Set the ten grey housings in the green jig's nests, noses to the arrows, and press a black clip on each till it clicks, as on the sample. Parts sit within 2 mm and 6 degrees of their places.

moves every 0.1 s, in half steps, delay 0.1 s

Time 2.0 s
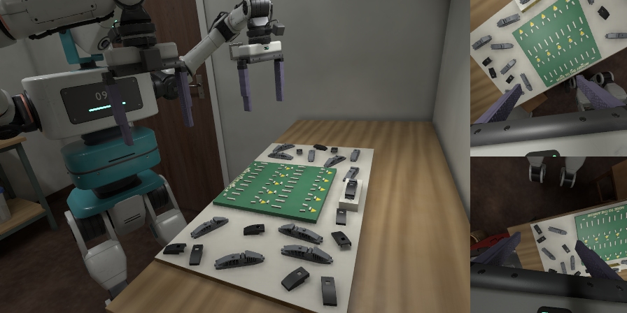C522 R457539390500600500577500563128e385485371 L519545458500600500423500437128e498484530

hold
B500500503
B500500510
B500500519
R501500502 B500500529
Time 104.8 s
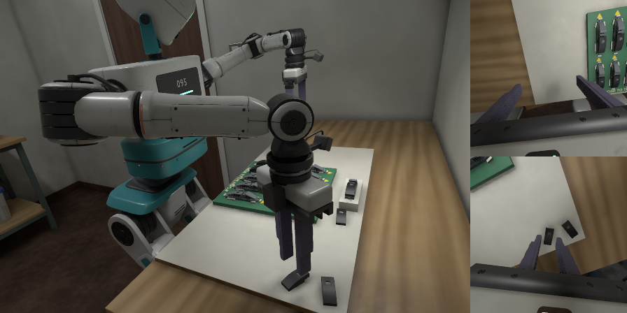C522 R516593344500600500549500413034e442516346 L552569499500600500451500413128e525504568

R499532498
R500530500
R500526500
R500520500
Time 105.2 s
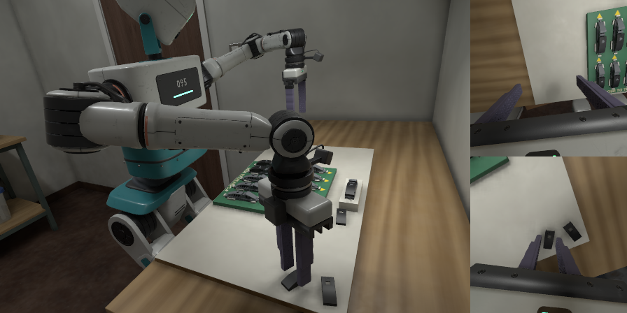C522 R516600344500600500548500412034e442518346 L552569499500600500451500413128e525504568

R500514500
R500508500502500499466
hold
hold
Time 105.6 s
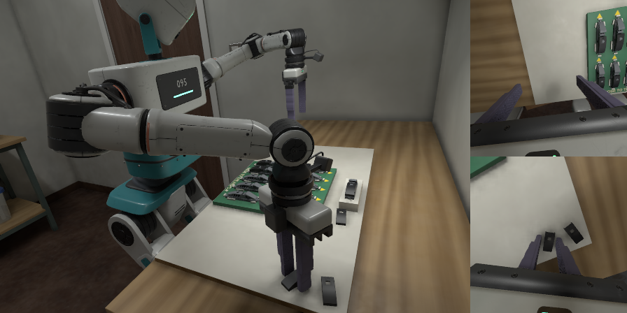C522 R516603344500600500548500412034e443520346 L552569499500600500451500413128e525504568

R500500500
hold
hold
R500498500
R500490500
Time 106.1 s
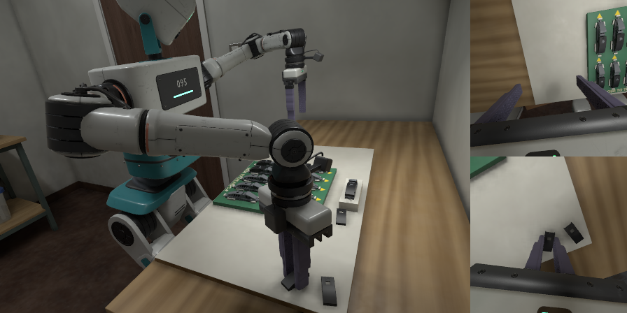C522 R516603344501600500548500412021e442520346 L552569499500600500451500413128e525504568

R500480500
R500466500e498478501
R500456503
R499452511500504500500
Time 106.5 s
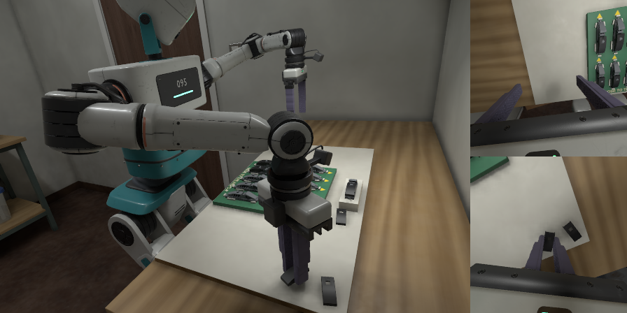C522 R516599344501600500548500412021e442517346 L552569499500600500451500413128e525504568

R496456525501508502500
R492464552503516500500
R491474580504522499500
R487484600504528499500
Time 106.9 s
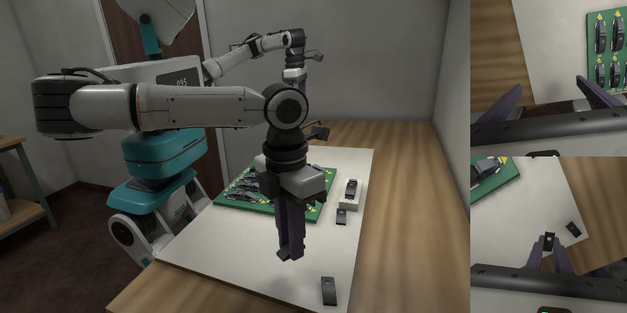C522 R515589351501600501542501409021e440513346 L552569499500600500452500413128e525504568

R483492611507532499500
R483498617507534499500
R484500615507534499500e514484509
R484500615507534499500e519482513
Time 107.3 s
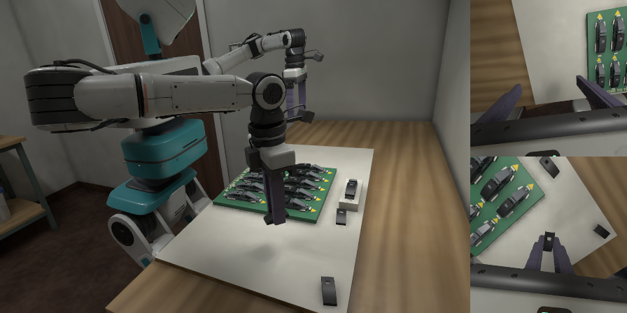C522 R512587374503600504520503402021e440510346 L552569499500600500451500413128e525504568

R483500617508534501500e527486516
R484500615508534501500e533488519
R484500615508534501500e538486525
R484500615508534501500
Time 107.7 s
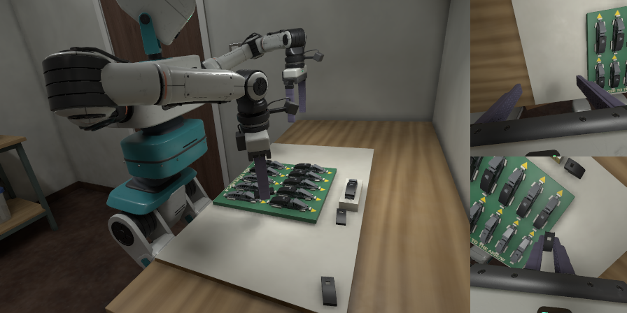C522 R508587400505600508495508400021e446507350 L552568499500600500451500413128e525504568

R484500615508534501500
R483504614508532501500
R485510610510532502500
R487516594510528502500
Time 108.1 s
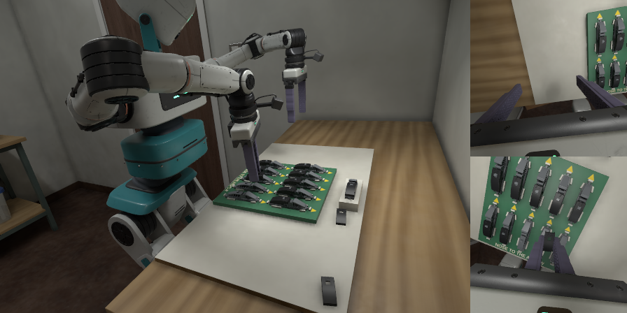C522 R505587425507599511470513406021e457503358 L552568499500600500451500413128e525505568

R490518576507522502500
R493516549504514502500
R497512527503508500500
R498508510
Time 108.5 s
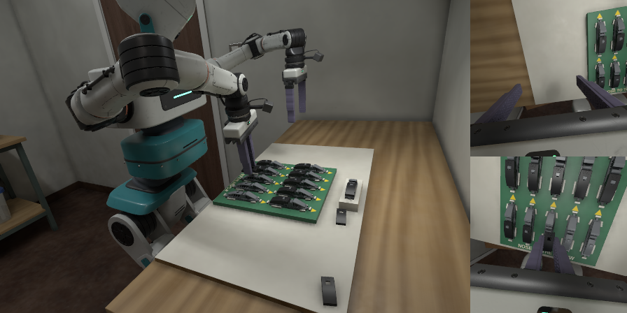C522 R502591442508599515454516413021e466504367 L552569499500600500451500413128e525505568

hold
R500500500
hold
R500502500
R500512497e503498503
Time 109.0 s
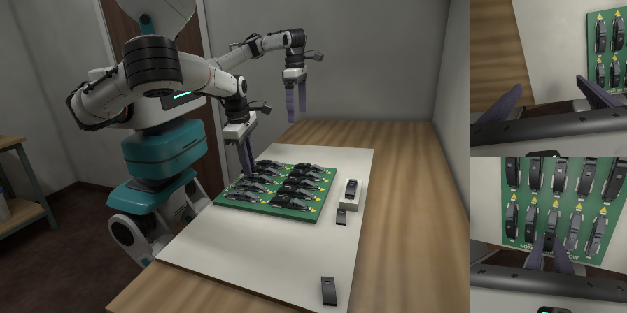C522 R502592443508598515453517413021e467504367 L552569499500600500451500413128e525505568

R500520497
R502516499
R500510500
R501504502
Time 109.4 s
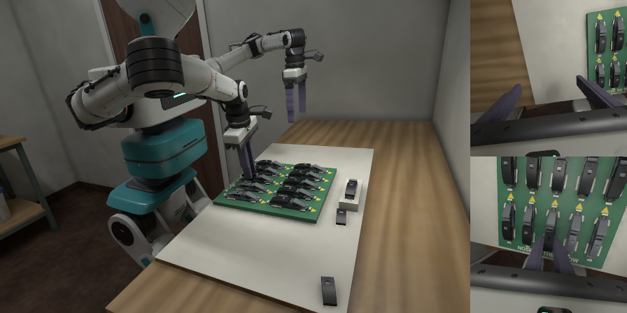C522 R502595443508598515453517413021e467505368 L552569499500600500451500413128e525504568

R501500504
R501500504
R501502502
R500502500497500500500
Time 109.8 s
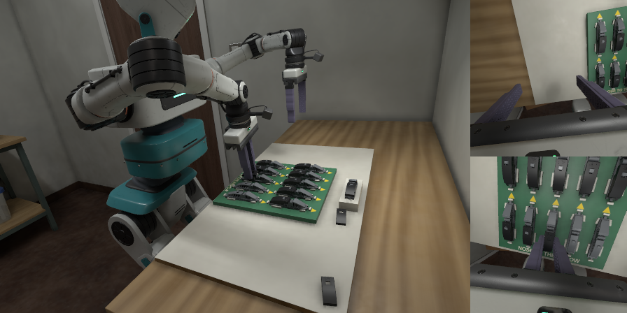C522 R503595443508599515453517413021e468505368 L552569499500600500451500413128e525504569

R500504500496500501500
R500506500491500505500
R500508500484500509500
R500510500482498510500
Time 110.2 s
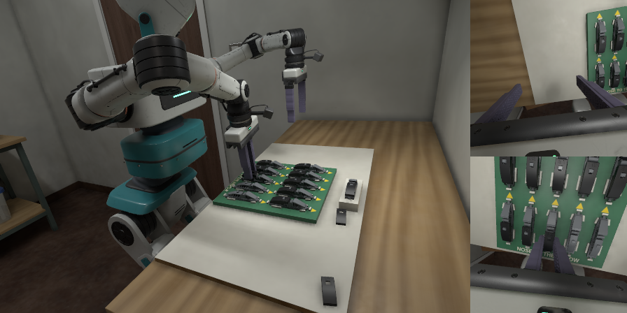C522 R503596443505599510452511413021e470504371 L552568499500600500452500413128e525504568

R502508499484500509500
R500502500490500504500
R500500500496500501500
hold
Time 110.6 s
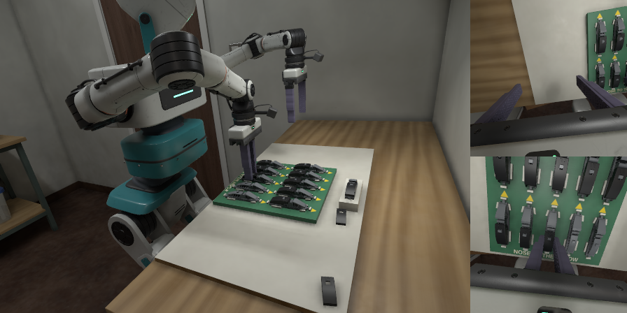C522 R503597443500600500453500412021e475504378 L552569499500600500451500413128e525504568

hold
R500508500
R500518500
R500524500
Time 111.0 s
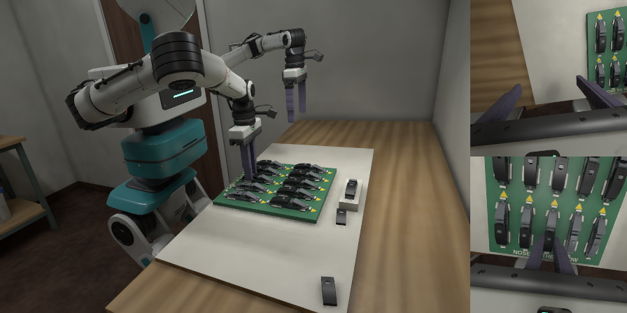C522 R503598443500600500452500412021e475504379 L552568499500600500451500413128e525504568

R500532500
hold
R499528498
R499516498
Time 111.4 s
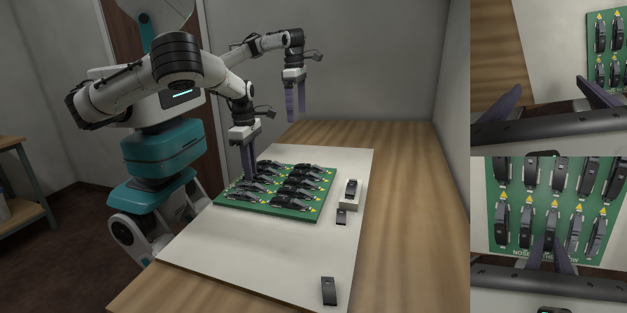C522 R503598443501600499452500412021e475504379 L552568499501600500451500413128e525504568

R499504498501500502513
R500502500
R500502500
hold
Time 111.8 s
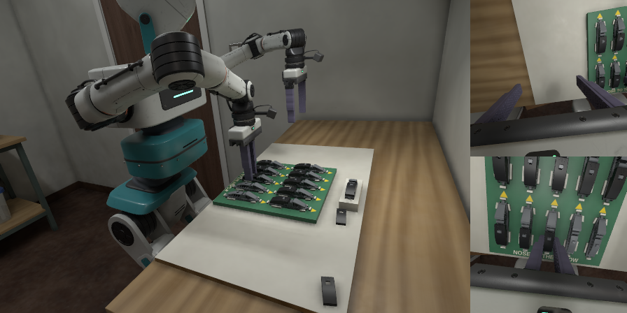C522 R503598443501600500452500412021e475504379 L552569499500600500452500413128e525504569

hold
hold
R500498500
R500490500
R500480500
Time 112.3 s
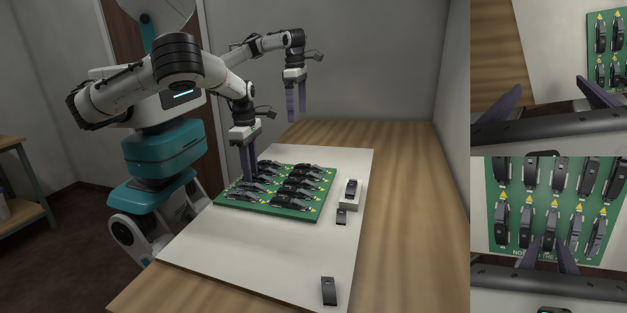C522 R503598443500600500452500412034e475504378 L552568499500600500452500413128e525504568

R500466500
R502458499498498501500
R506466492498492501500
R517478480500484500500
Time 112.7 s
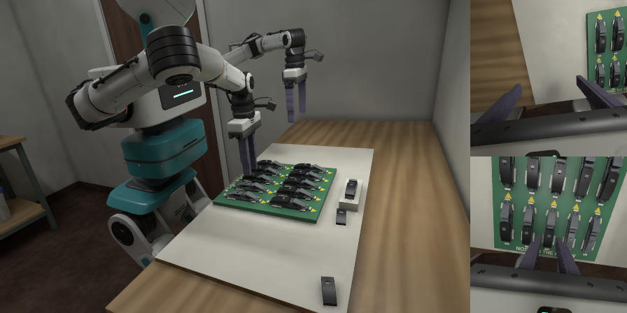C522 R503591443500600500453500412034e473501378 L552568499500600500451500413128e525504568

R535486458500466500500
R555490438500448500500
R569494424500434500500
R576498414500426500500
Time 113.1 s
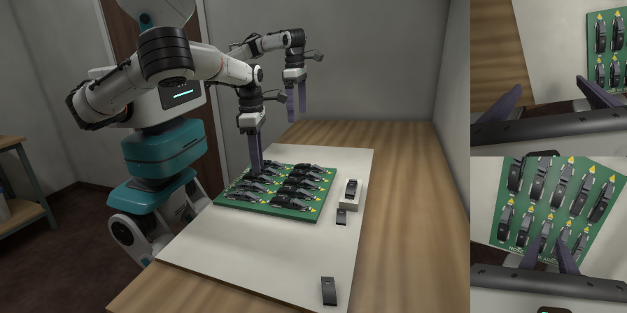C522 R510587435500600500476500403034e471502373 L552568499500600500451500413128e525504569

R579500411500424500500
R579502411500422500500
R579500411499422498500
R579500411499422498500
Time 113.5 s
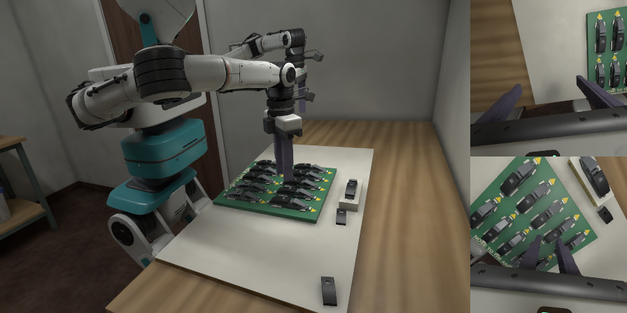C522 R527587415499600501532501405034e470509369 L552568499500600500451500413128e525504569

R579504411499424498500
R575506415500426497500
R565508429500436497500
R553510442497448497500
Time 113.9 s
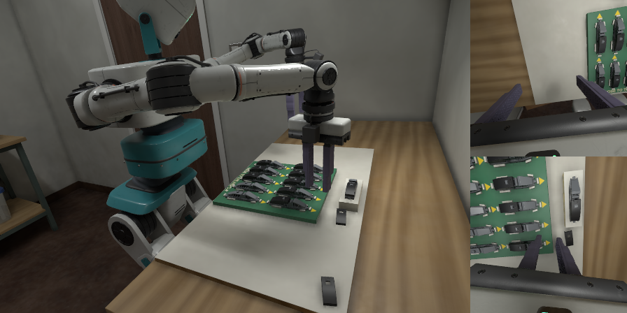C522 R542587398499600501574501433034e473515372 L552568499500600500452500413128e525504569

R536510463497466497500
R523506480497480497500
hold
R504500499
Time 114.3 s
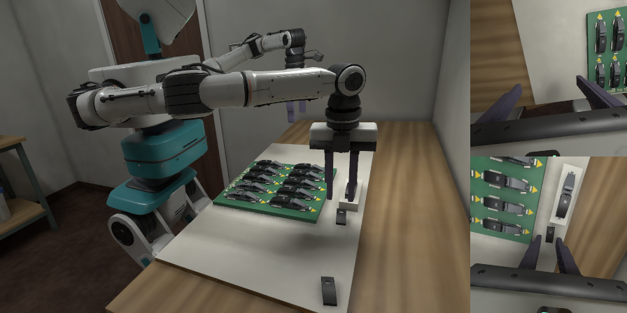C522 R552590387500600501592501462034e478519378 L552569499500600500451500413128e525504568

hold
R500500500500500500500
hold
R501502502
R501518502
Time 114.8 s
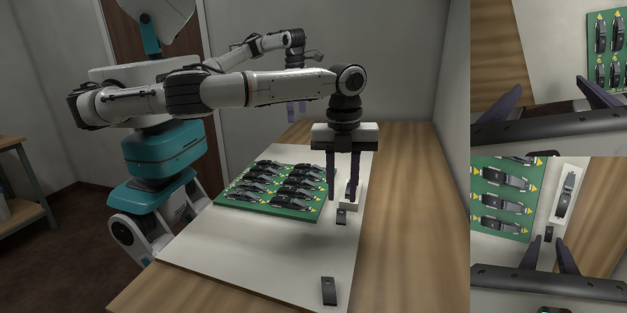C522 R552590387500600500593500463034e478519378 L552569499500600500451500413128e525504568

R501534502500498500500
R500544500
R500544500
R500536500
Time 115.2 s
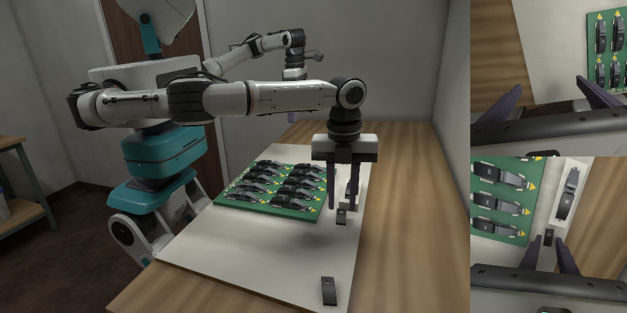C522 R553596387500600500593500464034e478522379 L552569499500600500451500413128e525504568

R500528500
R500520500
R500512500500500500466
R500506500
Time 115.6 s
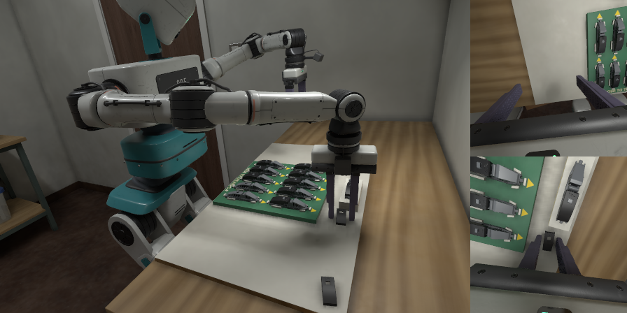C522 R553603387500600500593500464034e478526379 L552569499500600500451500413128e525504568

hold
hold
hold
hold
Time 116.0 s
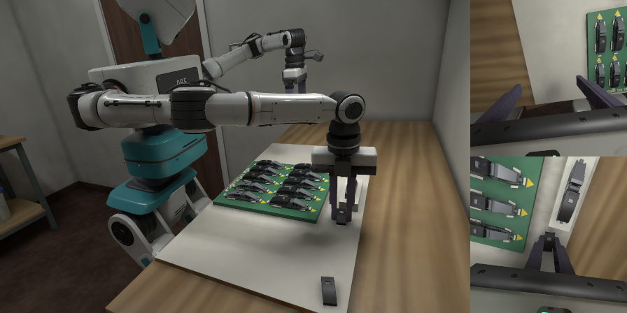C522 R553603387500600500593500464021e478526379 L552569499500600500451500413128e525504569

R500498500
R500490500
R500478500
R500464500
R498456501
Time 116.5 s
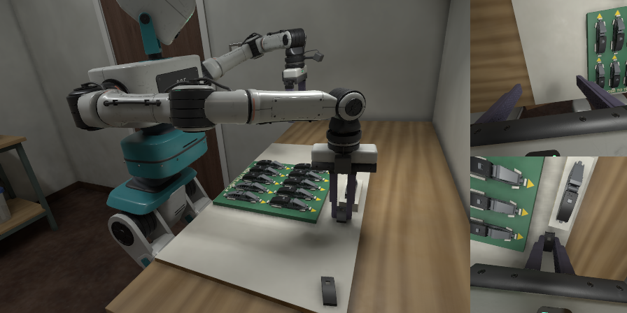C522 R553601387500600500593500464021e478525379 L552569499500600500451500413128e525504568

R500452500
R498456501500502500500
R492466507500508500500
R479480516501516502500
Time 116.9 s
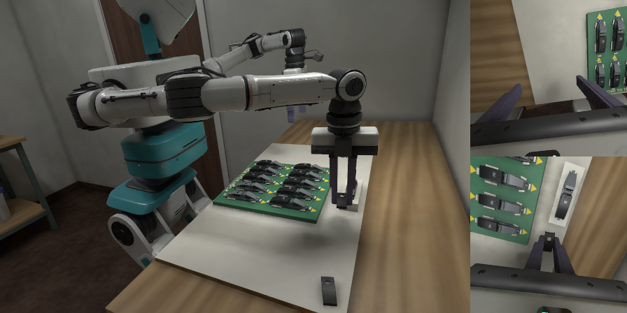C522 R553591387500600500593500463021e478520378 L552569499500600500451500413128e525504568

R458486531504534499500e470474457
R438490547506554498500
R421494559507566499500
R414498568511574501500
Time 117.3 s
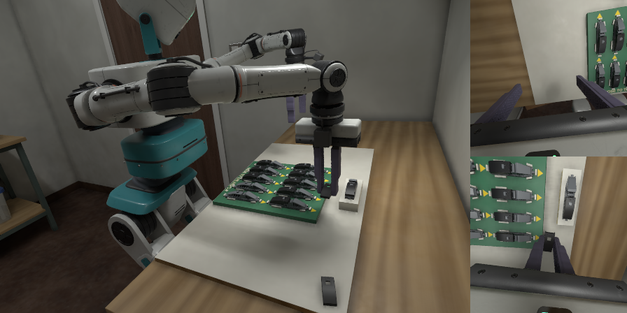C522 R544587393502600502581499441021e471514369 L552569499500600500451500413128e525504568

R411500571513576502500
R409500572511578504500
R409500572511578504500
R411500571512576505500e470476481
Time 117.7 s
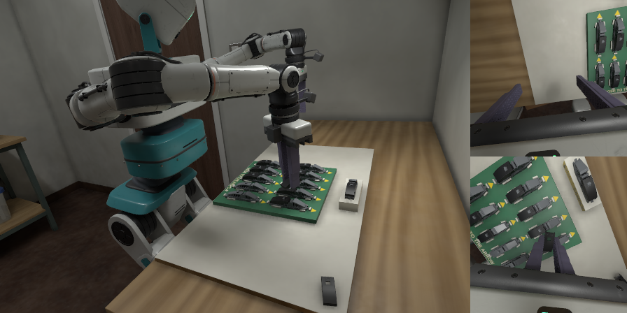C522 R525587409505600507536505407021e461510360 L552569499500600500451500413128e525504569

R411506568514576507500
R414510568512574508500
R426516558511562506500
R440520547508550506500
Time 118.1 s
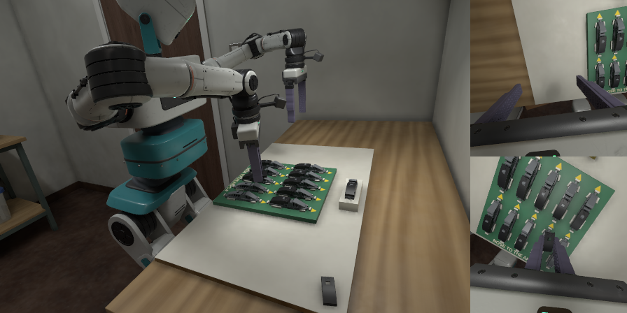C522 R505588424508599512479514403021e456506357 L552569499500600500452500413128e525504568

R463518530507534505500
R480512517505518503500
R491506508503508503500
hold
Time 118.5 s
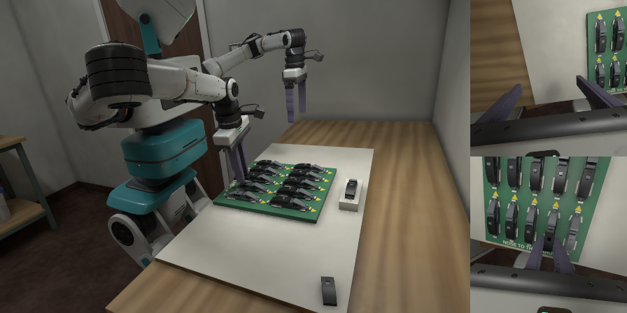C522 R496591431508598515454517413021e456506357 L552569499500600500452500413128e525504568

R500500500500500500500
R500500500
R500502500
R502512499
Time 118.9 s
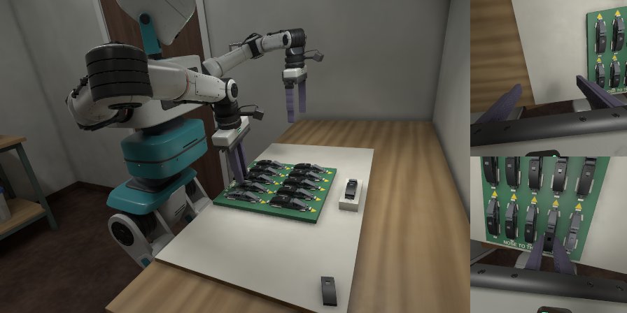C522 R496592431508598515453517414021e456506357 L552569499500600500451500413128e525504568

R503522497
R502518499
R500508500
R501504502499498498500
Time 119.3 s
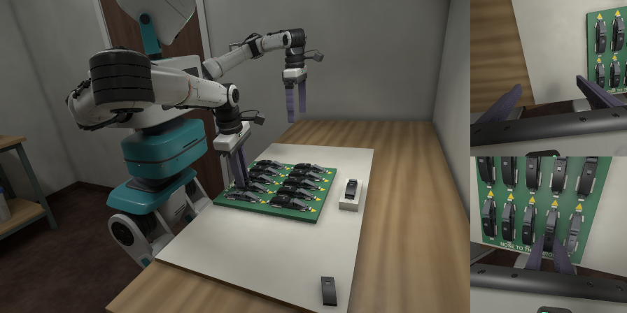C522 R496595431508599515453517413021e457508357 L552569499500600500451500413128e525504568

R503502503
R503500503500500500500
R501500502
R500502500498500501500
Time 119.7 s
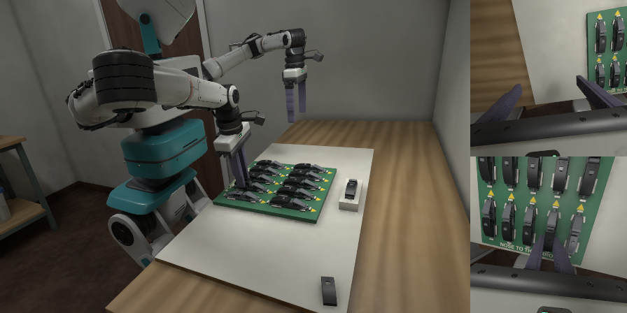C522 R497596431508599515454517413021e458508357 L552569499500600500451500413128e525504568

R500504500496500501500
R500506500491500505500
R500508500485500508500
R500510500482500510500e538484544
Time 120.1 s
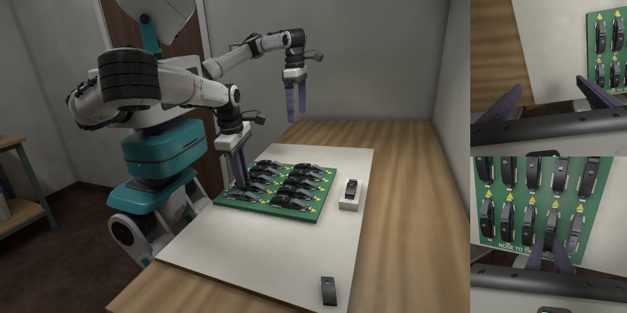C522 R496596431506599511453513413021e460507359 L552568499500600500451500413128e525504568

R500510500484500509500
R500504500491500505500
R500500500496500501500
hold
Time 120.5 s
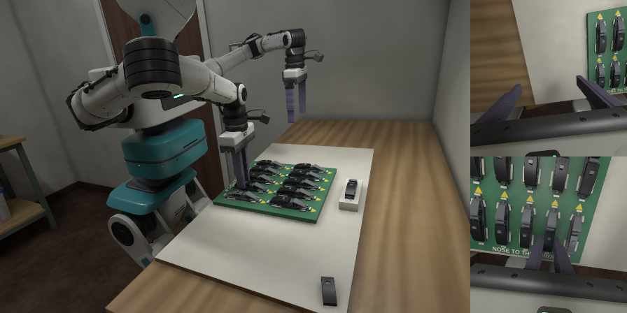C522 R496597431500600500453500412021e467505367 L552569499500600500452500413128e525505568

R500500500500500500500
R500502500
R500508500
R500516500
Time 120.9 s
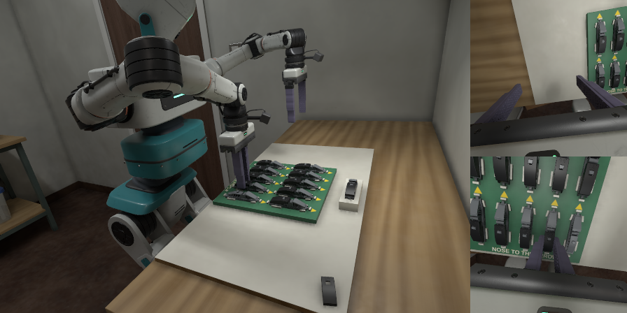C522 R496598431500600500453500412021e467505367 L552568499500600500451500413128e525504568

R499524498
R499530498
R500530500
R500528500
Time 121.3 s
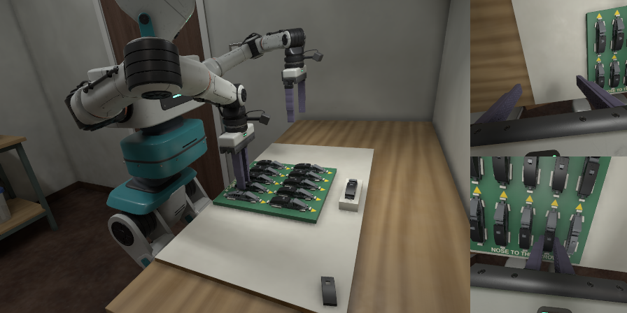C522 R496598431501600500453500412021e467505367 L552568499501600500451500413128e525504568

R500516500
R499504498501500502513
R500500500
hold
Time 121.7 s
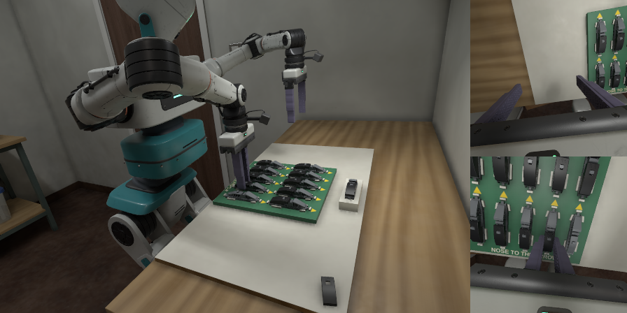C522 R496598431501600500453500412021e467505367 L552569499500600500452500413128e525505569

hold
hold
R499490498
R499480498
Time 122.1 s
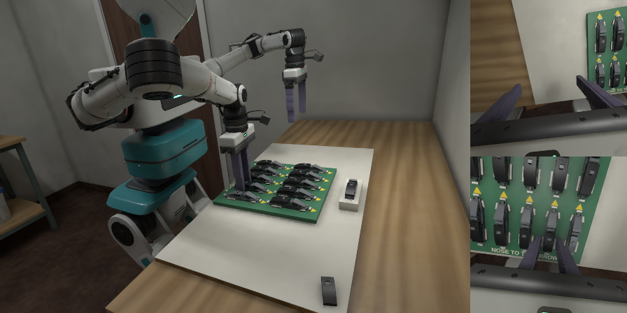C522 R497598431500600500453500412034e467505367 L552568499500600500452500413128e525505568

R500466500
R502456499500498500500
R505464490500494500500
R509478476500488500500
